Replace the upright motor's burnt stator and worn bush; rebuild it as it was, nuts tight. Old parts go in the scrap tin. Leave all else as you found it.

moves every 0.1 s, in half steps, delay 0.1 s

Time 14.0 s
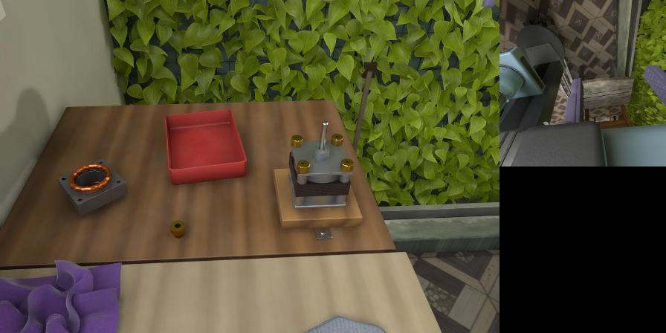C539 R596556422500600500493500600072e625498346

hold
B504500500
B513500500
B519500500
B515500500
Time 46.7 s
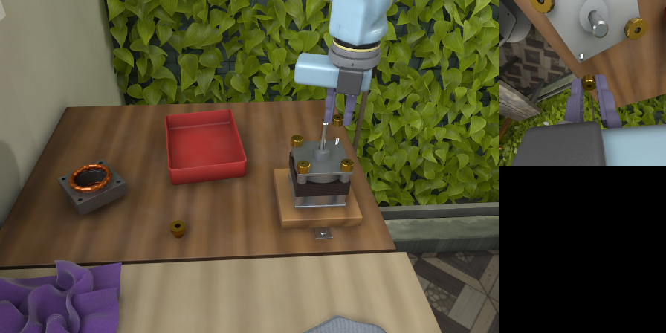C539 R537590385500600500406500534015e599504345

R502536523500610500500
R504536525500610500500
R505538524500612500500
R502542523502614499500
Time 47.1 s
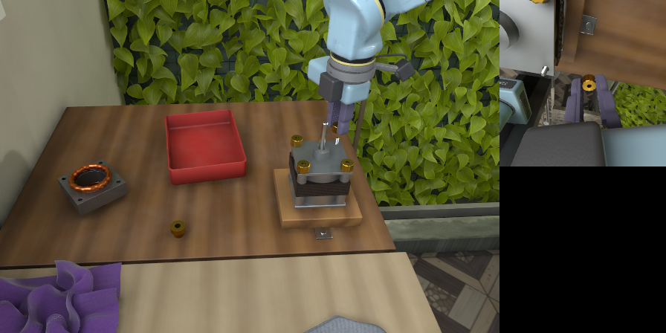C539 R538597390500600499462501592015e594506345

R502544523502606499500
R503548520500594500500
R504548515500574500500
R503548510502550499500
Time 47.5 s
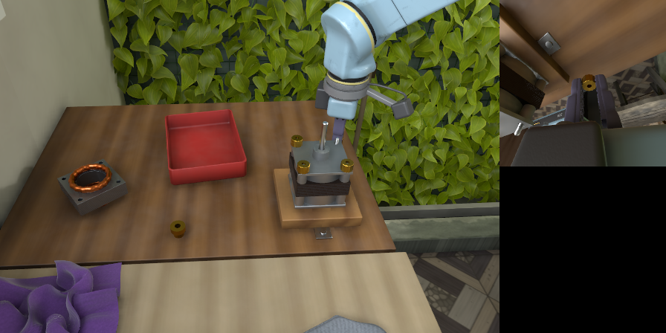C539 R538607395500600499536501593015e586511345

R501540504502526499500
R501532502500510500500
R500520500
hold
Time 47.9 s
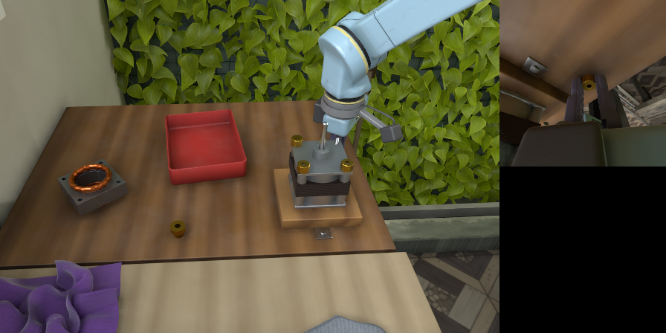C539 R539615396500600500551500586015e581515347

hold
R500500500500500500510
R499500498
hold
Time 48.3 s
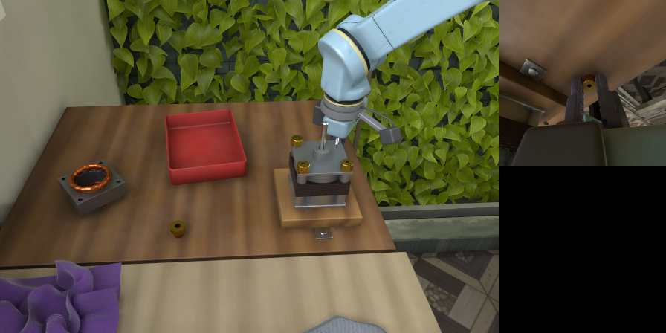C539 R538616396500600500551500586019e581515347

R498498497
R498494494
R498480494
R501464494500504500500
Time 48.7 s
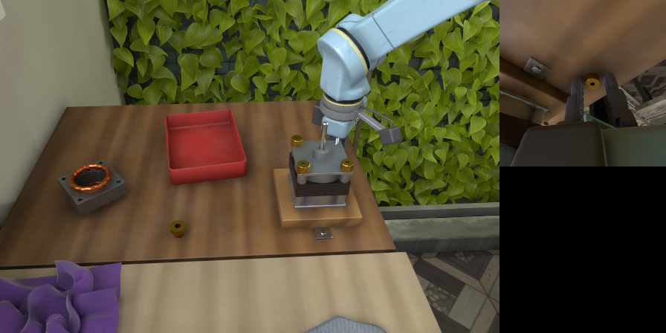C539 R538615394500600500551500586025e581515346

R510454487500526500500
R521454474500550500500
R529458458500576500500
R533462450500598500500
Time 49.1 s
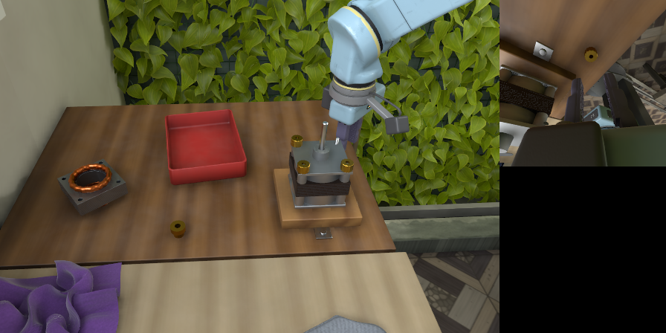C539 R541606390500600500572500570025e585510341

R532468449500606500500
R527472452500606500500e514478439
R519476456499604498500
R513478458499602498500
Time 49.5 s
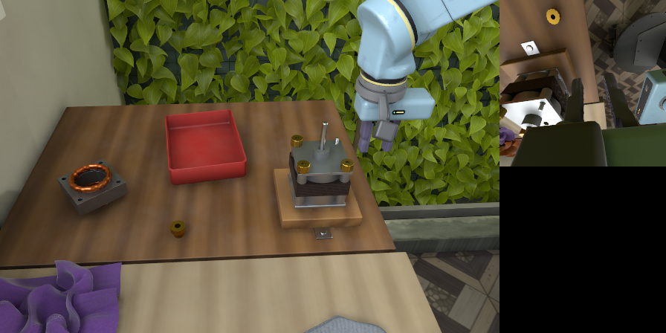C539 R547598380500600500600500498025e589504327

R508480461500602500500
R502480463500604500500
R495480466499606498500
R487482470499606498500
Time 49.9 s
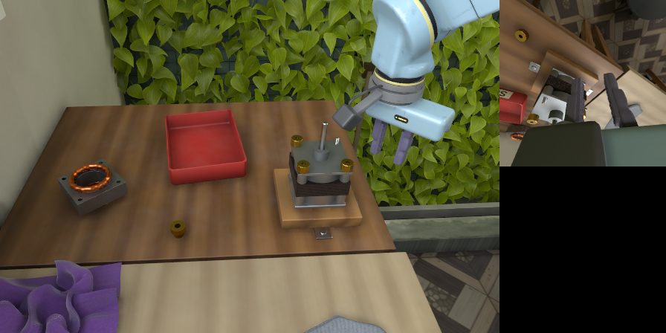C539 R549594371500600500570500428025e591501317

R478480474500608500500
R472480479500610500500
R461480482500610500500
R455482484500610500500
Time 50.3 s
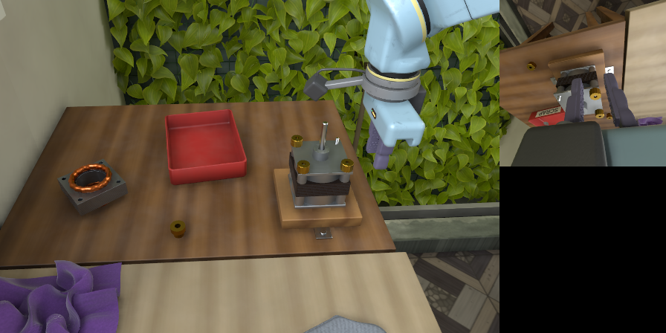C539 R544590366500600499495499400025e587504306

R449486486500610500500
R444488489500610500500
R442492493500602500500
R445500496500592500500
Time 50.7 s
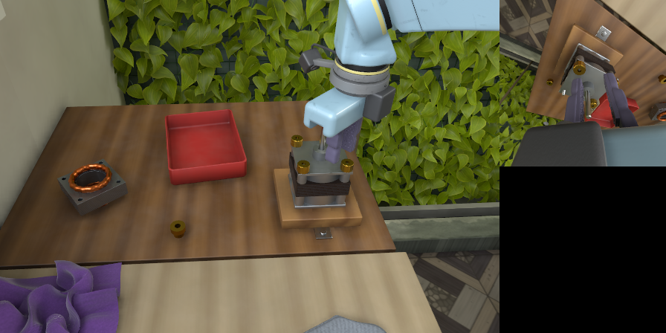C539 R532586363500600499423500436025e573515296

R453512498500572500500e438570477
R467526500500548500500e444570479
R482532499500528500500e454562482
R493532500e465552484
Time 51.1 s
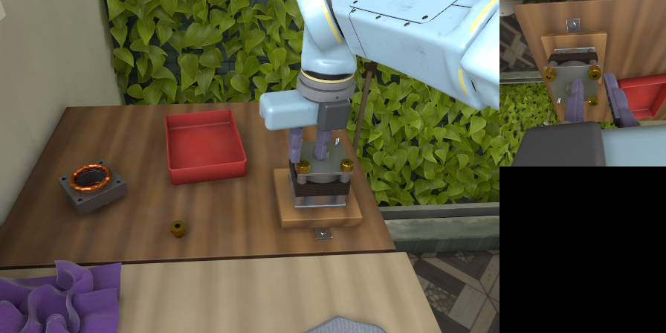C539 R523590363500600499402500478025e560530290

R497524500e477538490
R494512499
R494500499500500500474
hold
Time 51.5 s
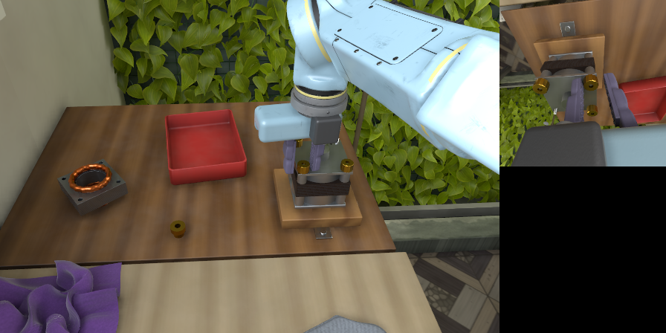C539 R522594362500600499402500481025e554538288

hold
hold
hold
hold
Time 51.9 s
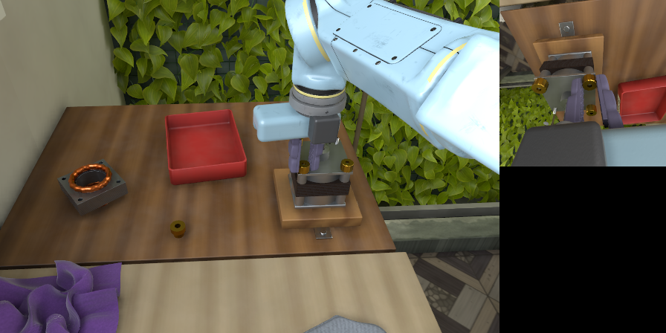C539 R522594362500600499402500481016e554538288

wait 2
R496502498
R493502498500496500500
R493502498500478500500
R492502499500454500500
R493502500498422501500
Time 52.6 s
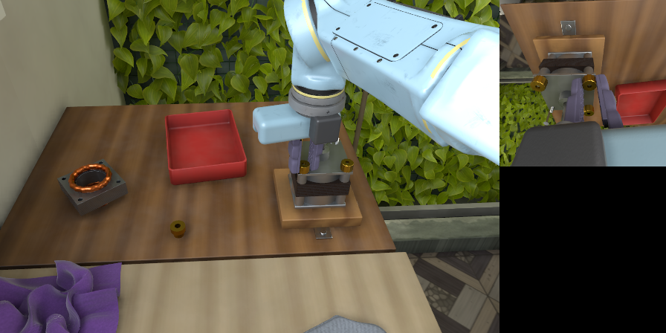C539 R522594362501600500405501470016e555537289

R491502502500396503500
R490502500500382503500
R492502499498378501500
R490502497497380500500
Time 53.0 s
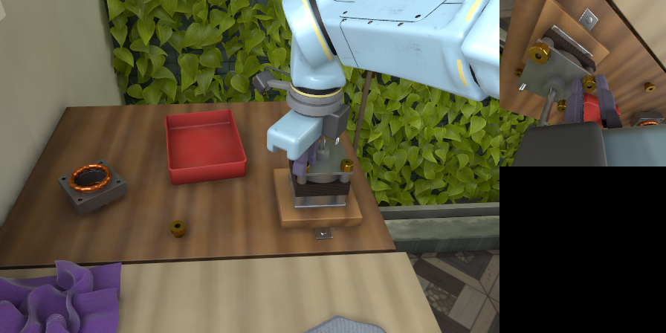C539 R521594363501600501452501412015e561527294

R490502497497380500500
R490502497497380500500
R491502494497380500500
R492502493497380500500
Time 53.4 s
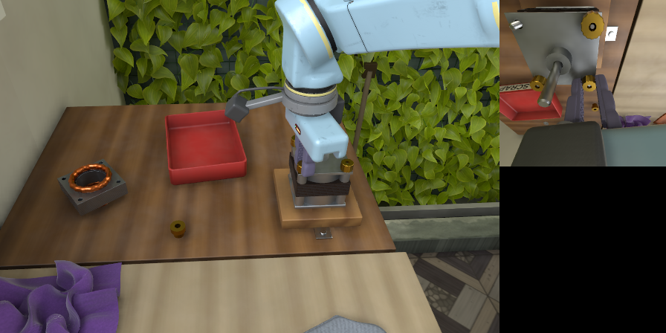C539 R519594364501600500538500408015e568518304

R493502490498380501500
R494500489498380501500
R496500488499380498500
R499500488499380498500
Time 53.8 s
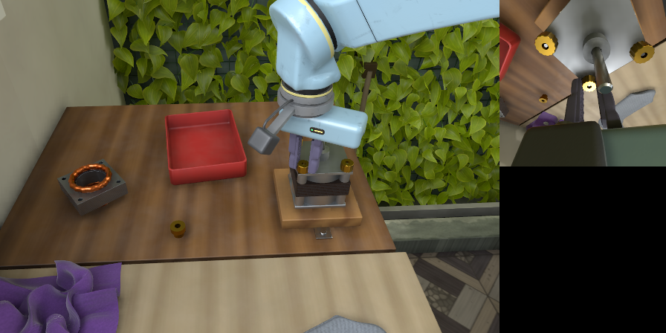C539 R518594363500600500596500471015e574512312

R500500487497382500500
R503500488497380500500
R506500488500380500500
R507500490500382500500
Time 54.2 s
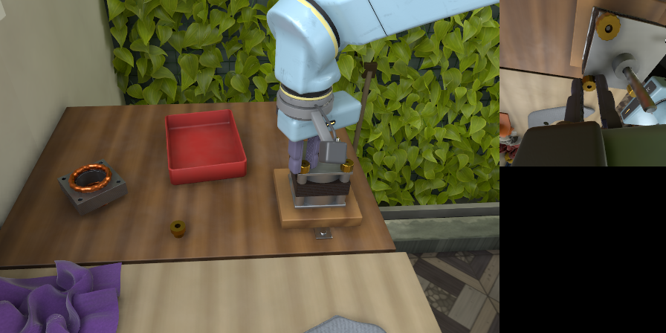C539 R518594361500600500583500556015e579509319

R508500491499384498500
R510500493499386498500
R511500494499386498500
R510500497500386500500
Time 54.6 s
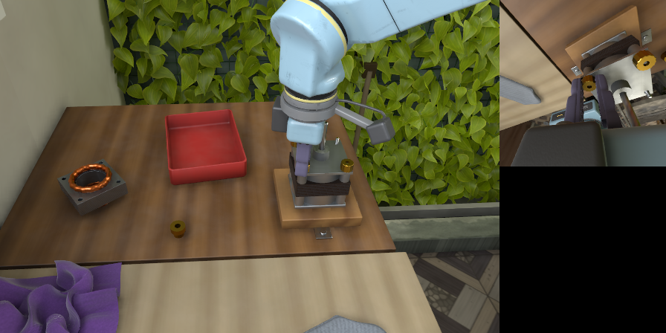C539 R519594360500600500513500599015e584507325

R510500500498386501500
R511500502499388498500e513494520
R510500503499390498500e512496519
R508500504500390500500
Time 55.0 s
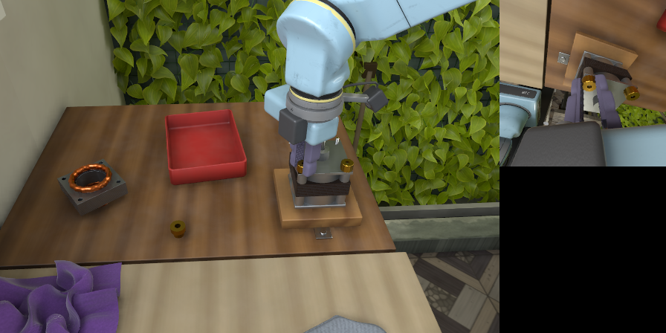C539 R521593360500600500435500576015e587505330

R506500505500390500500
R505500506500392500500
R503500508499392498500
R500500507499396498500
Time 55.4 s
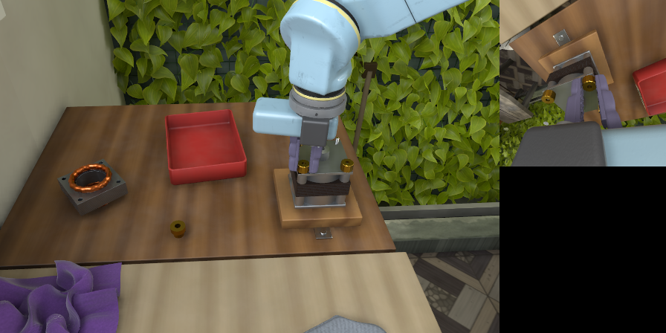C539 R522593362500600500400500506015e590505335

R499500506500416500500
R501500504498444501500
R500500503498470501500
hold
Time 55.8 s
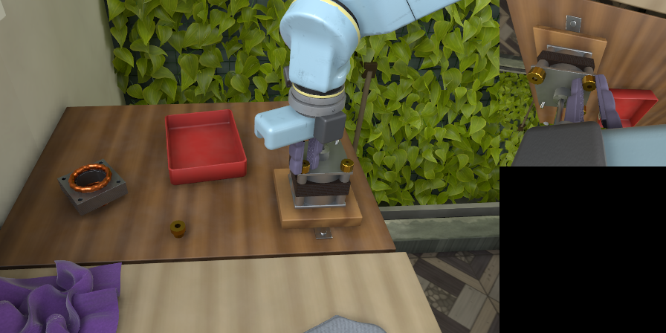C539 R522593363500600500412500452015e591506340

hold
R500500500500502500510
R501500502
R503500500500506500500
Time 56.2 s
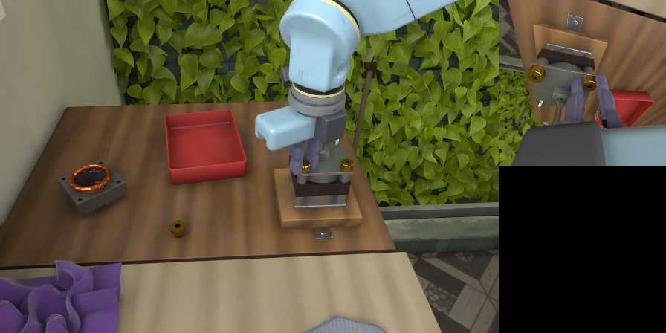C539 R522593363500600500413500451018e591506340

R506500498500528500500
R508500497500556500500
R505500494500582500500
R500500490500598500500
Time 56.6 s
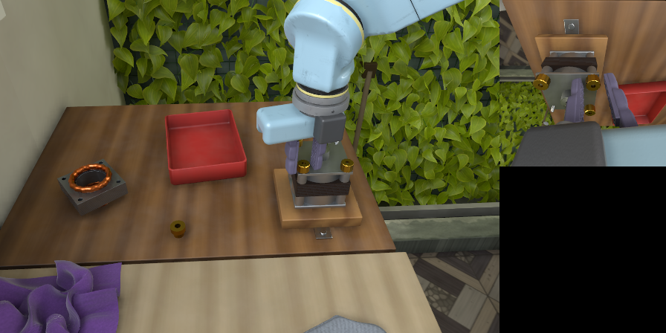C539 R523593362500600500402500479025e591505339

R499500488500604500500
R497500490500608500500
R494500489502608499500
R491500492502606499500
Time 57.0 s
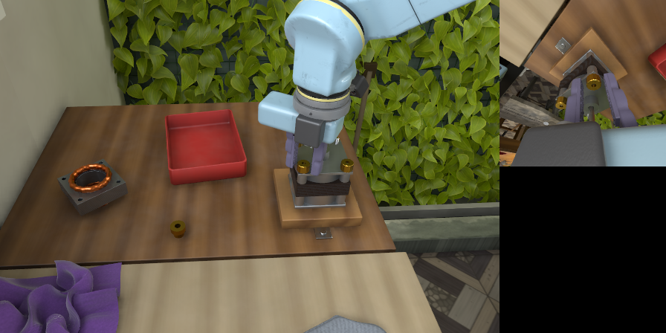C539 R522593360500600500416500555025e590505333

R490500493500608500500
R489500496500608500500
R490500497500606500500
R489500498500610500500
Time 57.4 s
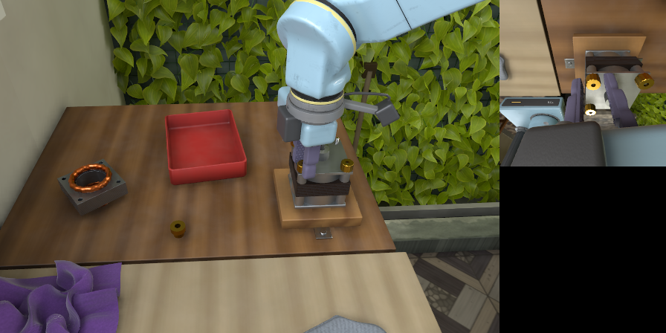C539 R520593359500600500482500598025e587505328

R488500501500612500500
R488502504499616498500e473514470
R489500508499616498500
R492500509500618500500
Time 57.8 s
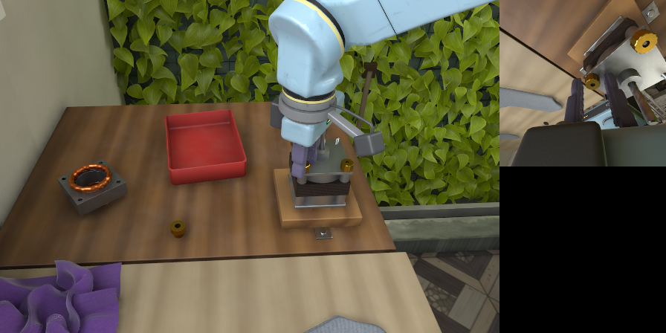C539 R518593359500600499562500579025e582507322

R494500512502618499500
R496502511500616500500
R497502512500618500500
R504500512500616500500
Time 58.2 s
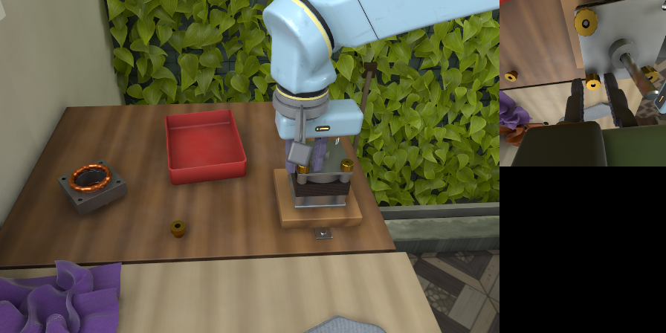C539 R517594362500600500600500502025e577510317

R504500512500618500500
R507500510500618500500
R509500508500618500500e471524462
R512502506499620498500
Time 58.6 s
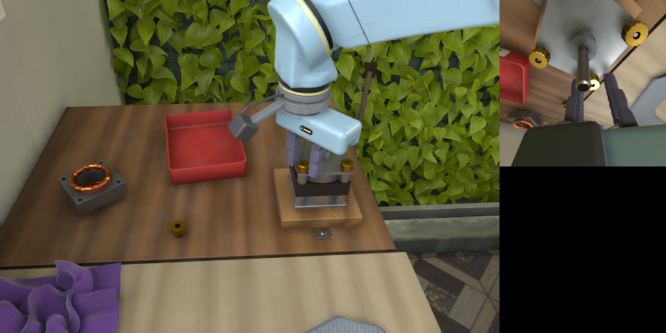C539 R518594364500600500565500424025e572514310

R511502504500616500500
R512500503500616500500
R512500499500618500500
R512500496500618500500
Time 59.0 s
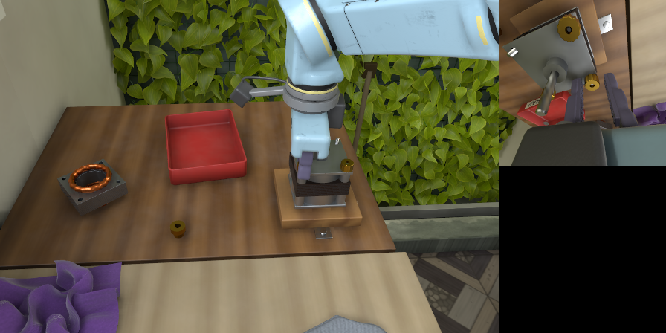C539 R520594365500600499482499402025e566520301

R510500493502614499500
R504500492500594500500
R501502492500570500474
R501500494500538500500
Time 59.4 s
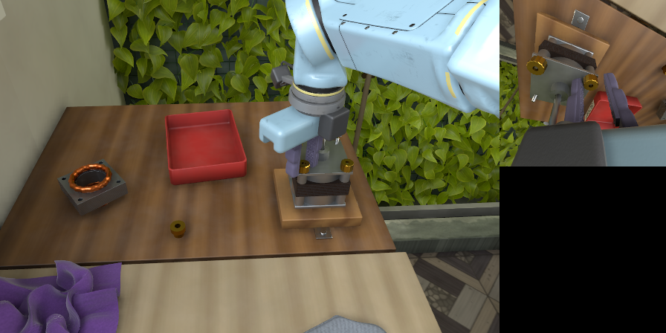C539 R522594363500600500418500442025e559529293

R498502497500504500500
R497500502500468500500
R496500505500438500500
R494500505500410500500
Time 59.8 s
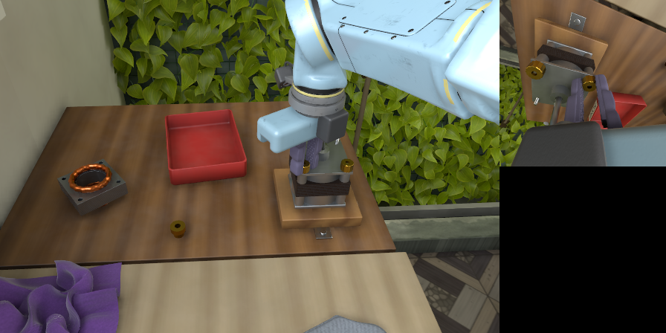C539 R522594363500600500421500438015e559531292

R494500505500390500500
R492500503500382500500
R491500502500380500500
R489500498500382500500
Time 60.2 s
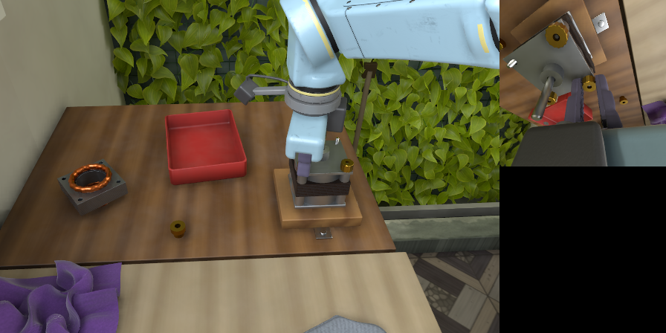C539 R520594364500600500491500400015e565521299

R490500497497382500500
R491500494497382500500
R492500493498382501500
R493500490500382500500
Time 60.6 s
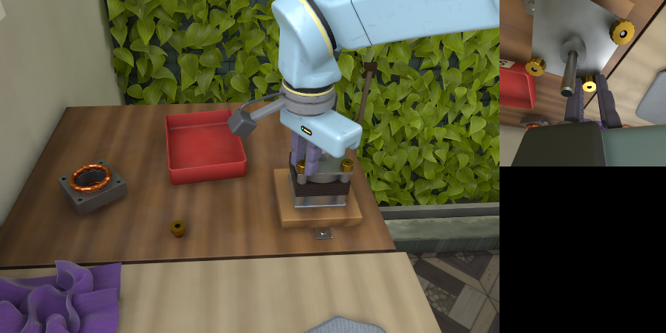C539 R519594364500600500572500431015e572514309

R497500490500384500500
R499500488498382501500
R500500487497382500500
R503500488499382498500
